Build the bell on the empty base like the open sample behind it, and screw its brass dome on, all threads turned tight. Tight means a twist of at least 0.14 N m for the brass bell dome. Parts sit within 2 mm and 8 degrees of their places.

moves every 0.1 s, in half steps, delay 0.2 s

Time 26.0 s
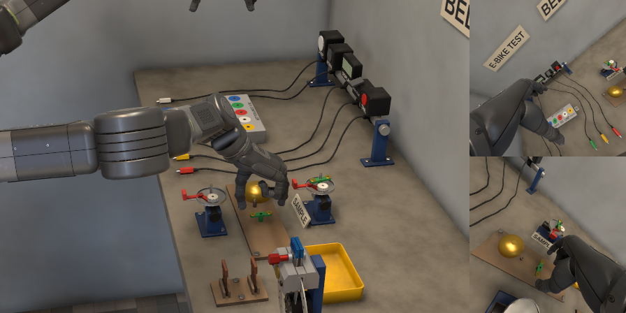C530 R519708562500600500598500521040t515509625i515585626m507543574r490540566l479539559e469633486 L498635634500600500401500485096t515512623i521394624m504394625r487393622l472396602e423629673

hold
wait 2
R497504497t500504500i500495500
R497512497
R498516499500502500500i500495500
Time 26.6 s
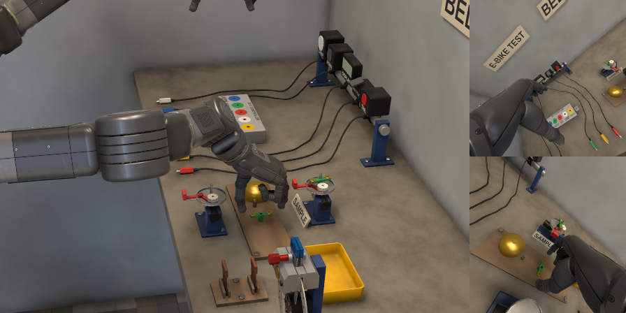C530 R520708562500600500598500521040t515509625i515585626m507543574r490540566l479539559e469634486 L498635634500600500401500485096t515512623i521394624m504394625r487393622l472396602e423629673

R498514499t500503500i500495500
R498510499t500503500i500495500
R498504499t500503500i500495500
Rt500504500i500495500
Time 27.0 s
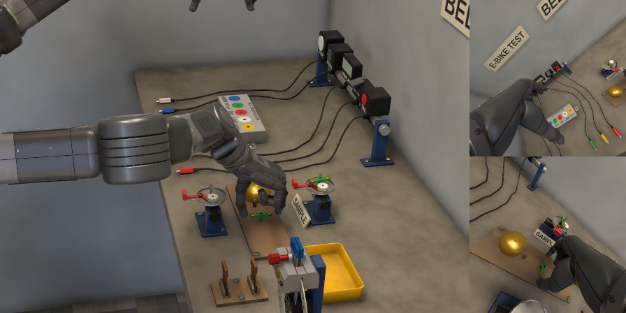C530 R519712562500600500598500520032t515513625i515578626m507543574r490540566l479539559e469636487 L498635634500600500401500485096t515512623i521394624m504394625r487393622l472396602e423629673

Rt500504500i500494500
Rt500504500i500494500
Ri500497499
Rt500505499i501496499m500500498r500500498l500500498
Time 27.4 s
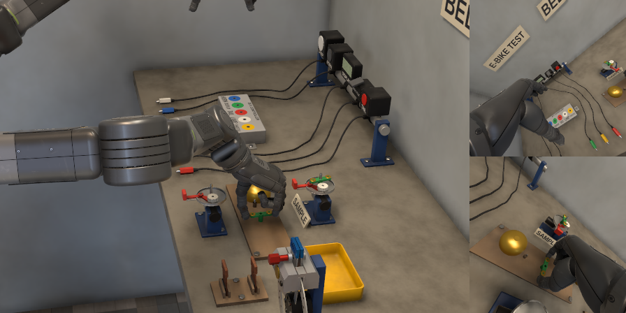C530 R519712562500600500598500520027t515516625i515573626m507543574r490540566l479539559e469636487 L498635634500600500401500485096t515512623i521394624m504394625r487393622l472396602e423629673

Rm500500497r500500497
Rt500507499i500494499m500500497l501500497
Rm500500497r500500497
R497494497m500500497l501501498
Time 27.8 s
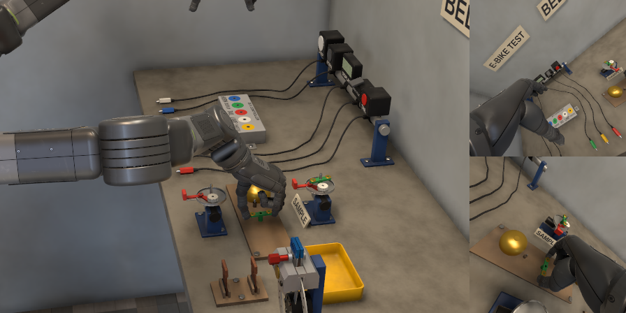C530 R519712562500600500598500520025t515518624i515572625m507543571r491540563l479539557e469636487 L498635634500600500401500485096t515512623i521394624m504394625r487393622l472396602e423629673

R497482497
R497466497i501494499m500500498r499501498l500501499
R489444498500498500500
R479428497500496500500
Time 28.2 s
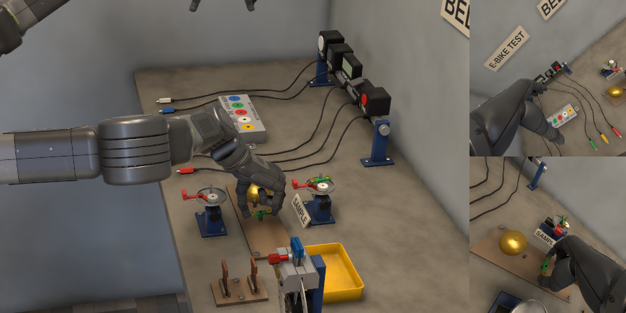C530 R519710562500600500598500520025t515518624i514572625m507543568r491540561l479540555e469634486 L498635634500600500401500485096t515512623i521394624m504394625r487393622l472396602e423629673

R463422497502492501500
R450428496502488501500
R441446494500486500500e480462474
R439468494500488500500
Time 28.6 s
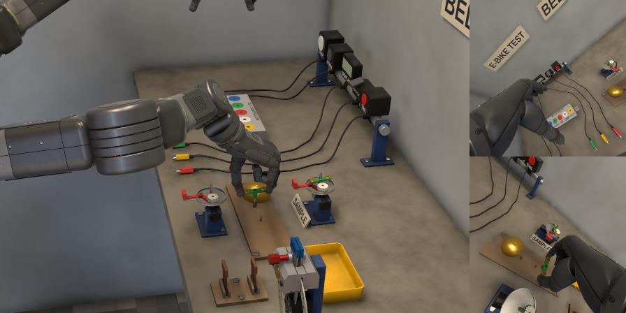C530 R513695562500600500597500525025t515518624i515572625m507543567r490541560l479540555e465625481 L498635634500600500401500485096t515512623i521394624m504394625r487393622l472396602e423629673

R440488496500488500500
R446498495500488500500
R459502496500490500500
R471500496
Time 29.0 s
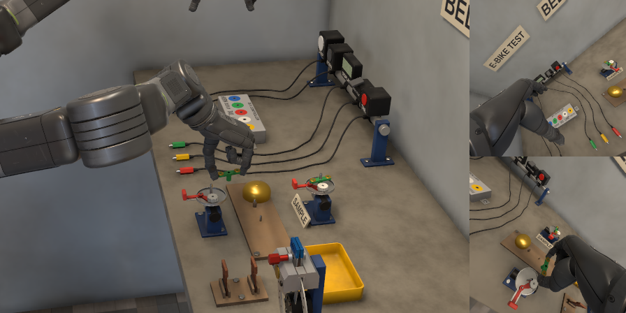C530 R501690561501600500594499534025t515518624i515572625m507543567r490541560l479540555e462621476 L498635634500600500401500485096t515512623i521394624m504394625r487393622l472396602e423629673

R486500498500498503500
hold
hold
hold
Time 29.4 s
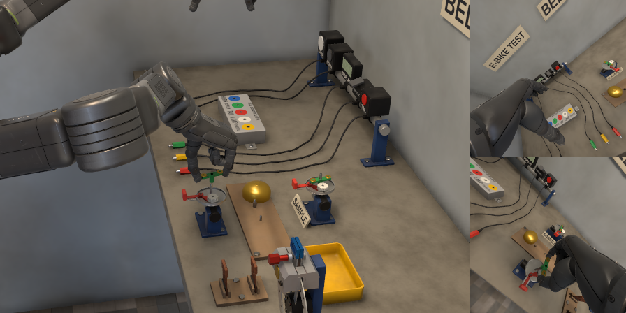C530 R496690561500600500593500537025t515518624i515572625m507543567r490541560l479540555e462621475 L498635634500600500401500485096t515512623i521394624m504394625r487393622l472396602e423629673

hold
R496498499500502500500
R496498499501508498500
R497500500501510498500
R497506500500506500500
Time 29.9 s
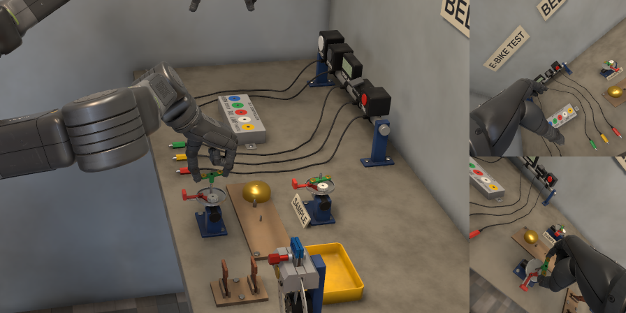C530 R495690561500600500594500535025t515518624i515572625m507543567r490541560l479540555e462621475 L498635634500600500401500485096t515512623i521394624m504394625r487393622l472396602e423629673

R498510499
R500508497
R498508499
R498508499
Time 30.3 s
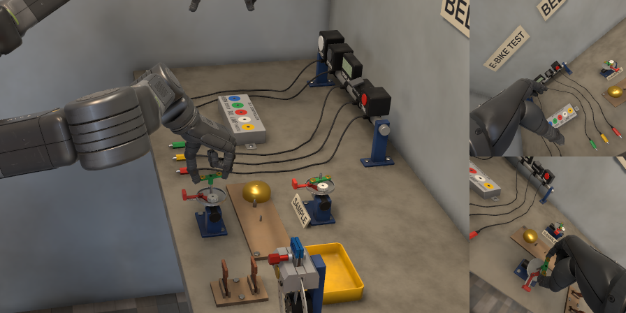C530 R495692561500600500595500532025t515518624i515572625m507543567r490541560l479540555e463622476 L498635634500600500401500485096t515512623i521394624m504394625r487393622l472396602e423629673

R498508499
R498508499
R498510499
R498508499
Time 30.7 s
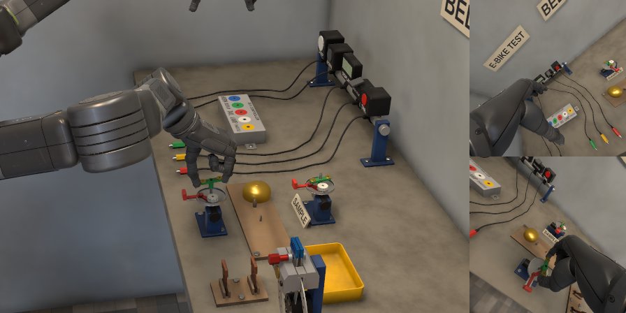C530 R496694561500600500595500532025t515518624i515572625m507543567r490541560l479540555e463623476 L498635634500600500401500485096t515512623i521394624m504394625r487393622l472396602e423629673

R498508499
R497508497
R497508497
R498508499
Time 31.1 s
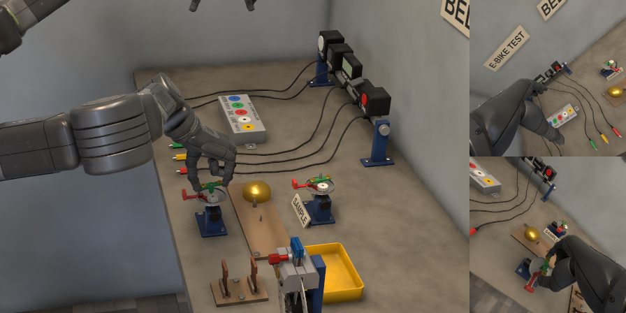C530 R495697561500600500595500532025t515518624i515572625m507543567r490541560l479540555e464624477 L498635634500600500401500485096t515512623i521394624m504394625r487393622l472396602e423629673

R498506499
R498502499
hold
hold
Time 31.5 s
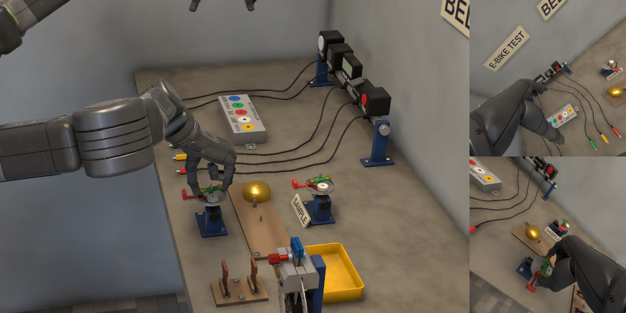C530 R495698561500600500595500532025t515518624i515572625m507543567r490541560l479540555e464625477 L498635634500600500401500485096t515512623i521394624m504394625r487393622l472396602e423629673

Rt501504500i501495500
Rt500501500i500498500
Rt500499500i500501500
R498496499t500499500
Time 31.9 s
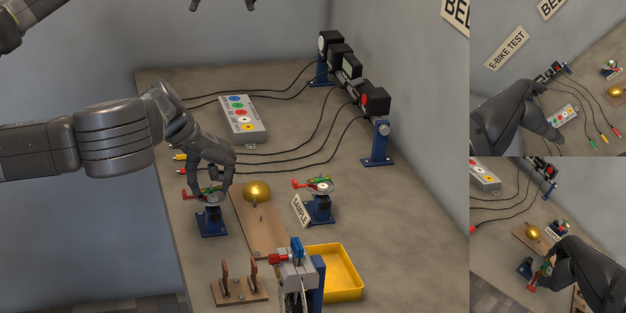C530 R495698561500600500595500532025t515517625i515572626m507543567r490541560l479540555e464625477 L498635634500600500401500485096t515512623i521394624m504394625r487393622l472396602e423629673

Rt500498500i500502500
R498494499t500498500i500502500
R498482499t500495500i500507500m500500501r500500501l500500501
R500468500t500490500i500512500m500500504r500500502l500499502
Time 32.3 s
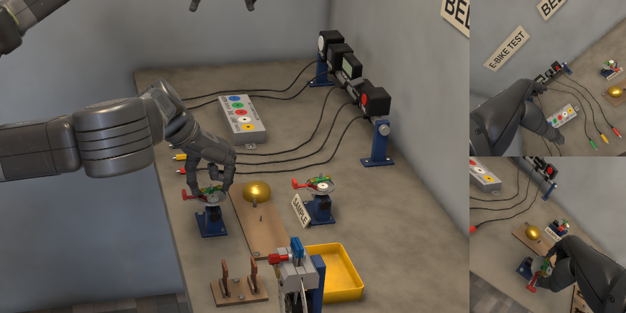C530 R495698561500600500595500532029t515515625i515574625m507543567r490541560l479540555e464625477 L498635634500600500401500485096t515512623i521394624m504394625r487393622l472396602e423629673

R505456507500498500500t500486500i500516500m500500505r500499504l500498503e492476503
R514454517500494500500t500488500i500514500m500500505r500499504l501499503e494476510
R528468532500490500500r500500502l500500502e503490521
R540490543500486500500r500500502l500500502e514508536
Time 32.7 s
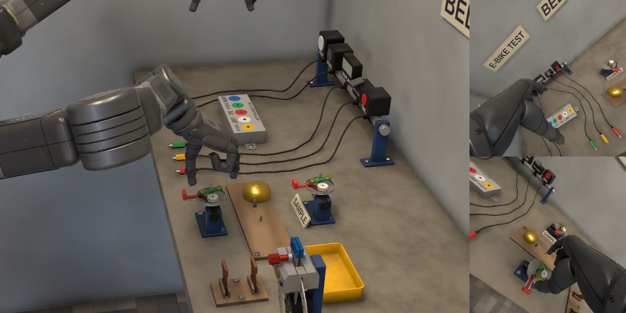C530 R497690563500600500594500534050t515502625i515591626m507543572r490540564l478539558e463621478 L498635634500600500401500485096t515512623i521394624m504394625r487393622l472396602e423630673

R547520549500484500500e522524548
R553540554501482498500
R552550553501482498500
R549550550500484497500
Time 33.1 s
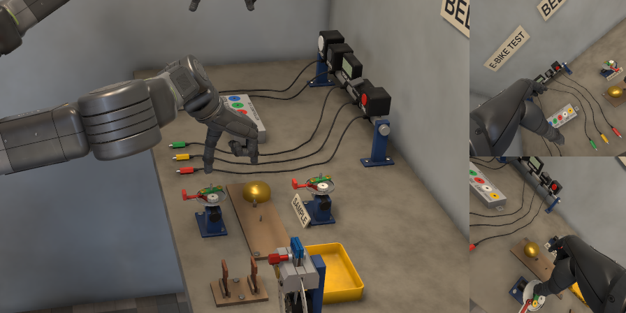C530 R508693574499600500589501545055t515499625i515594626m507543574r490540566l478539560e467625487 L498636634500600500401500485096t515512623i521394624m504394625r487393622l472396602e423629673

R538544541500486497500m499500501
R526538531501490498500
R515528516501494498500
R505516504
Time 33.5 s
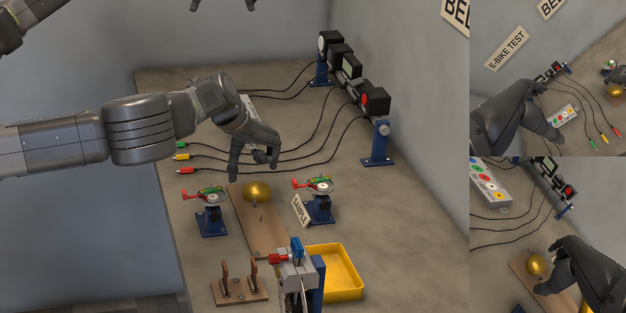C530 R517703584500600500584500555055t515499625i515594626m506543574r490540566l478539560e470634498 L498635634500600500401500485096t515512623i521394624m504394625r487393622l472396602e423629673

R500506497
hold
hold
R498498499
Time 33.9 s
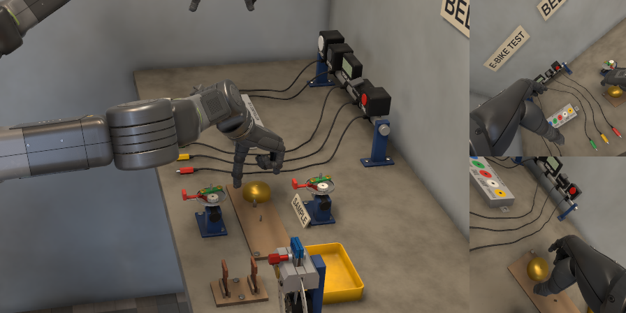C530 R518706584500600500583500556055t515499625i515594626m506543574r490540566l478539560e471636498 L498635634500600500401500485096t515512623i521394624m504394625r487393622l472396602e423629673

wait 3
R497506497t500504500i500496500
R497516497
R497526497i500496500
R498528499t500503500i500496500
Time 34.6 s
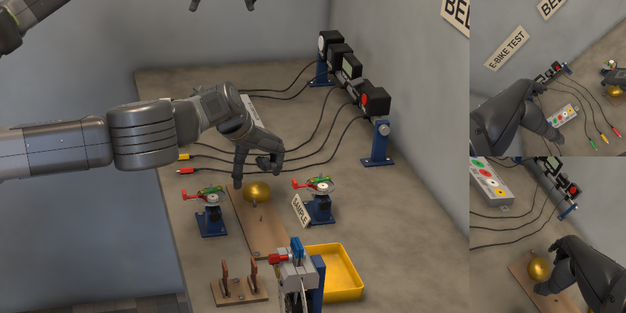C530 R518708584500600500583500555050t515502625i515591626m506543574r490540566l478539560e471637499 L498635634500600500401500485096t515512623i521394624m504394625r487393622l472396602e423629673

R498522499t500503500i500496500
R498514499t500503500i500496500
R497508497t500503500i500496500
Rt500503500i500496500
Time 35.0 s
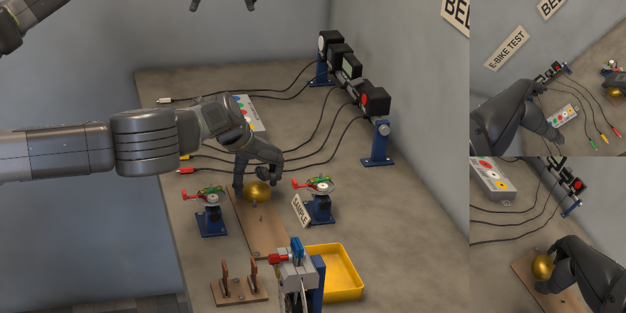C530 R518713584500600500583500555044t515506625i515586626m506543574r490540566l478539560e471640499 L498635634500600500401500485096t515512623i521394624m504394625r487393622l472396602e423629673

R500498497t500503500i500496500
R500498497t500503500i500496500
Rt500503500i500495500
Rt500503500i500495500
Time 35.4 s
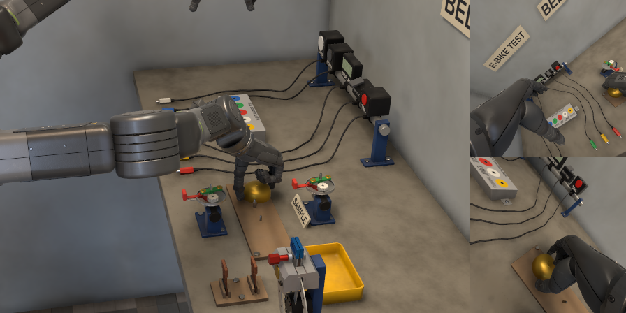C530 R518714584500600500583500555039t515509625i515582626m506543574r490540566l478539560e472640499 L498635634500600500401500485096t515512623i521394624m504394625r487393622l472396602e423629673

Rt500503500i500499500
Rt500501500i500497500
Rt501506499i501493499m501500498r500501499l501500499
Rt501510499i501488498m501500497r500500497l501501497
Rt501511499m500500497
Rt500513499i501488498m500500497r500500497l501500497
R498494499i501488499m500500497r500500497l501500498
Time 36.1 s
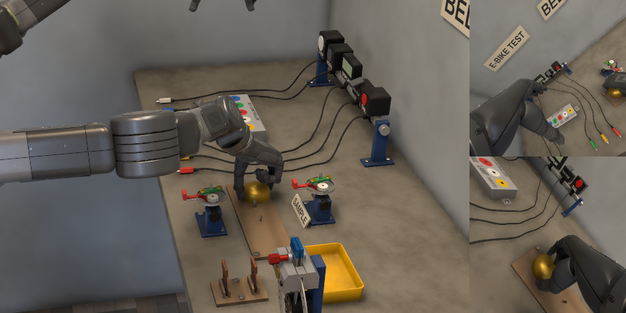C530 R518714584500600500583500555035t515510624i515577625m507543572r490540564l479539558e472640499 L498635634500600500401500485096t515512623i521394624m504394625r487393622l472396602e423629673

R495484496m500500497l500500498
R492472493500498500500m500500497r500500497l500500498
R483454483500494500500
R472438471500488500500m500500497r500501497l500501498
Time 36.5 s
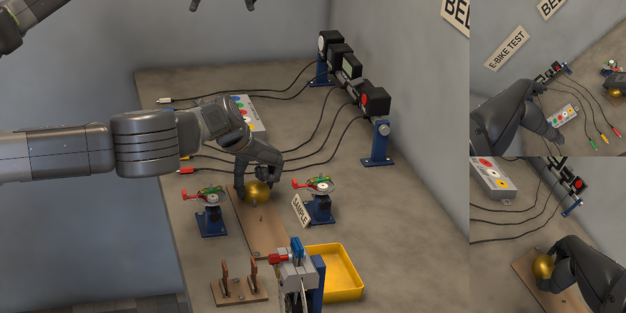C530 R517712584500600500583500556035t515511624i515577626m506543568r490540561l479540555e471639498 L498635634500600500401500485096t515512623i521394624m504394625r487393622l472396602e423629673

R463426460500482500500
R456428454502480501500m500500497l500501498
R451432447502480501500e477462432
R449446445499480502500t501513499m500501498r500501499l500501499
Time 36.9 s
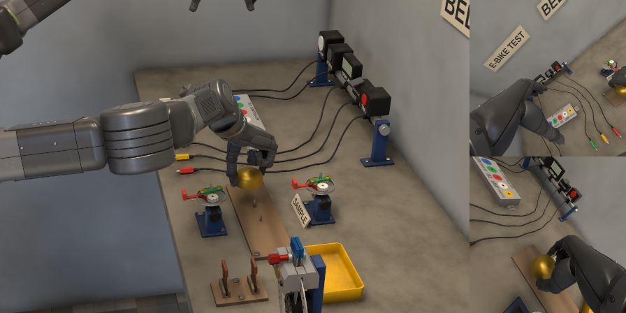C530 R510697576501600500576499565035t515511624i515577626m506543565r490541558l478541552e468631486 L498635634500600500401500485096t515512623i521394624m504394625r487393622l472396602e423629673

R450466448499478502500
R453486454499480502500
R462504462500484500500r499501499
R474516472500488500500
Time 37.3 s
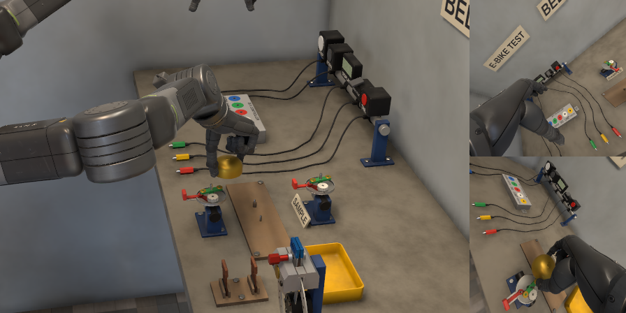C530 R500689566500600500566500575035t515511624i515577626m506544563r490542557l478541551e463627471 L498635634500600500401500485096t515512623i521394624m504394625r487393622l472396602e423630673

R485522484
R492516493500498503500
R497508497
hold
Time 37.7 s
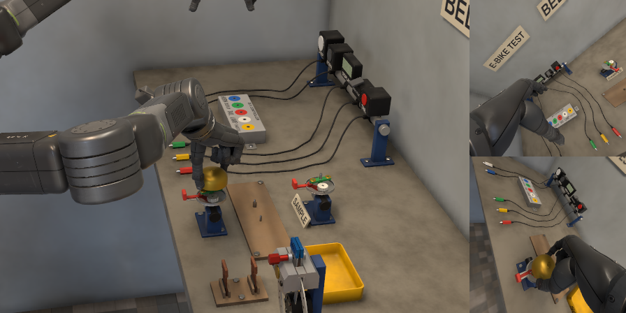C530 R496693561500600500561500580035t515511624i515578626m506544563r490542556l478542551e461629467 L498635634500600500401500485096t515512623i521394624m504394625r487393622l472396602e423630673

hold
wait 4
R499496502
hold
hold
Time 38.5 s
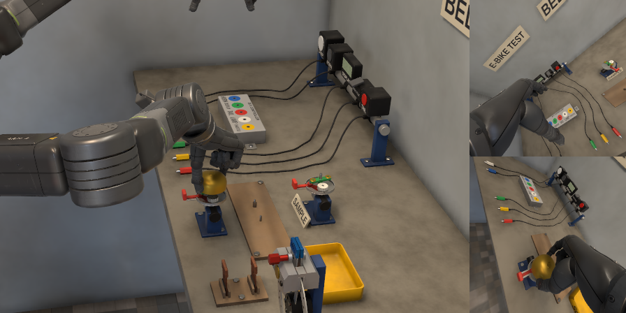C530 R495694561499600500561500580035t515511624i515578626m506544563r490542556l478542551e461629467 L498635634500600500401500485096t515512623i521394624m504394625r487393622l472396602e423630673

R498498499
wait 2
R498498496
R498500496500500497500
R498504496
R498506499
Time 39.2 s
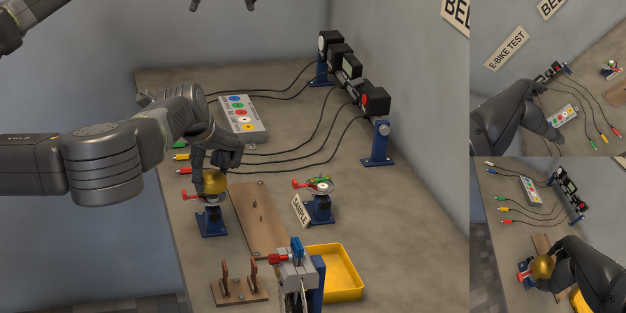C530 R496693561500600500561500580035t515511624i515578626m506544563r490542556l478542551e461630467 L498635634500600500401500485096t515512623i521394624m504394625r487393622l472396602e423630673

R498508499
R498508499
R498508499
R498506499
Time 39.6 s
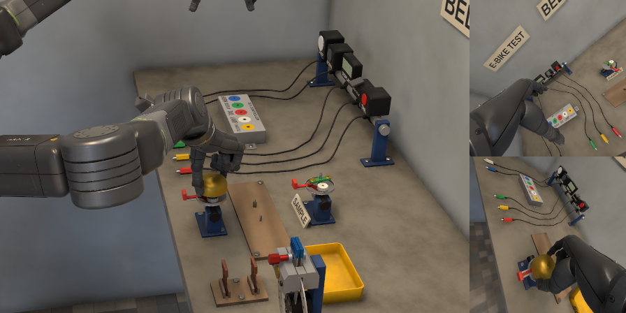C530 R496696561500600500561500580035t515511624i515578626m506544563r490542556l478542551e462631467 L498635634500600500401500485096t515512623i521394624m504394625r487393622l472396602e423630673

hold
R498500499
R498498499t499513499m500501500r500501500
hold
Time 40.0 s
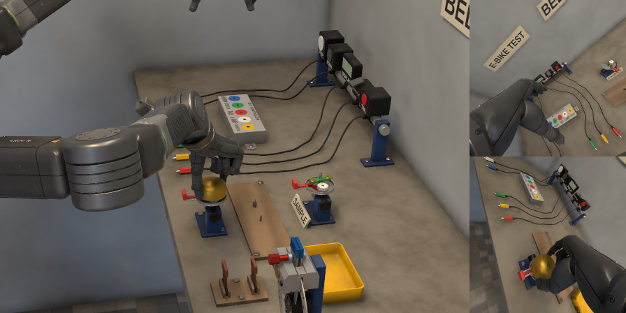C530 R496697561501600500560500580036t516511624i515577626m506545563r490542556l478542551e462631467 L498635634500600500401500485096t515512623i521394624m504394625r487393622l472396602e423630673

R498498499500502500500
R498498499500520500500
R500498497500544500500
R500500497500568500500
R500500497500586500500
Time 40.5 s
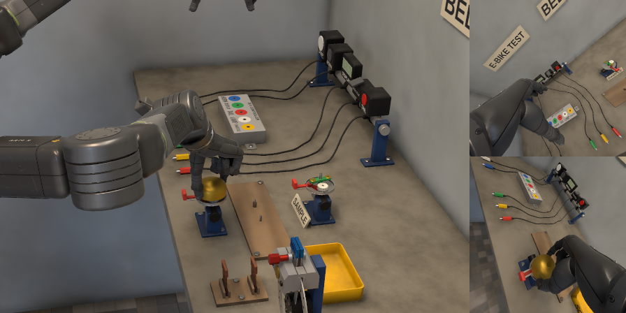C530 R496697561500600500569500572036t515511624i515577626m506545563r490543556l478542551e462630468 L498635634500600500401500485096t515512623i521394624m504394625r487393622l472396602e423630673

R500500497500596500500
R498500496500596500500
R498500496500598500500
R498500496500598500500
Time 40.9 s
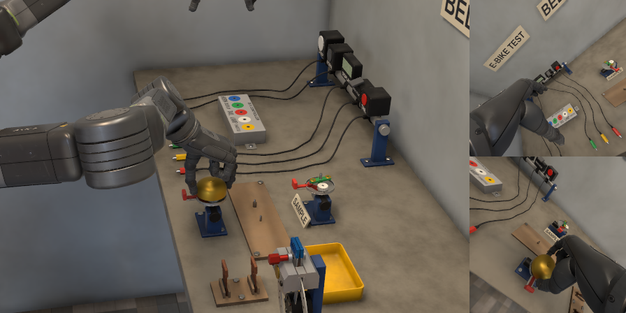C530 R496697561500600500599500516036t514511624i515577626m506545563r490543556l478542551e466627482 L498635634500600500401500485096t515512623i521394624m504394625r487393622l472396602e423630673

R498500496500598500500
R497500495499596502500
R495500496499588502500
R497500497500574500500e500506558
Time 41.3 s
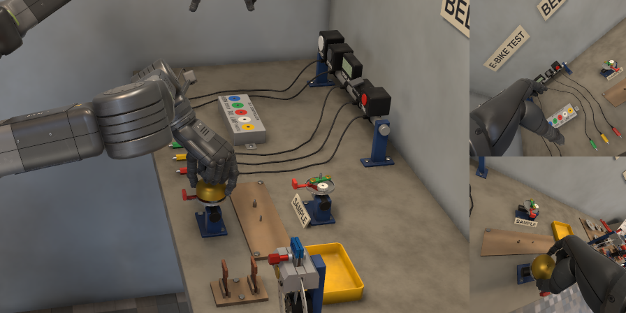C530 R496697560500600500578500438036t514511624i515577626m506545563r490543556l478542551e469629500 L498635634500600500401500485096t515512623i521394624m504394625r487393622l472396602e423630673

R497498497500544500500
hold
R497500497500502500500
hold
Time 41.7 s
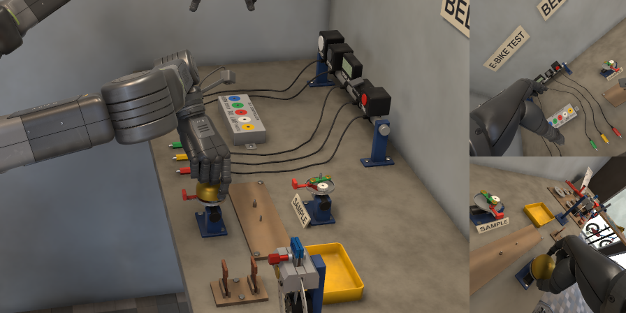C530 R496697560500600500552500414036t514511624i515578626m506545563r490543556l478542551e469629507 L498635634500600500401500485096t515512623i521394624m504394625r487393622l472396602e423629673

hold
R493498505t501510500i501491499
R488498514t500503500i500497500
R484498521t500498500i500499500e494490522
R483500522t500495500i500497500e493488526
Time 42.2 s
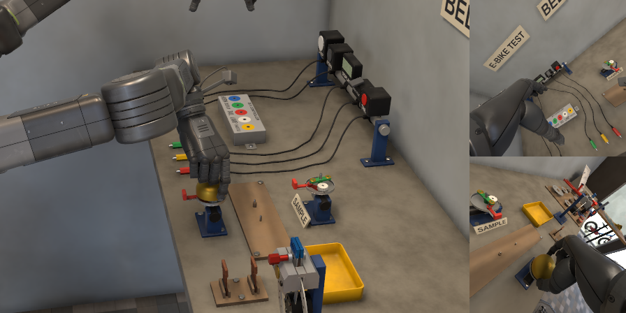C530 R495697561501600499551499414035t514513624i515580626m506545563r490543556l478542551e469629509 L498635634500600500401500485096t515512623i521394624m504394625r487393622l472396602e423629673

R481500513t500494500i501494500e494486513
R478498504t500496500i501492500e495484503
R470498501t500494500i501493501m500499502r500499501l500499501e497490497
R463498503t500490500i500498501m500499505r500500503l500498504e499496502
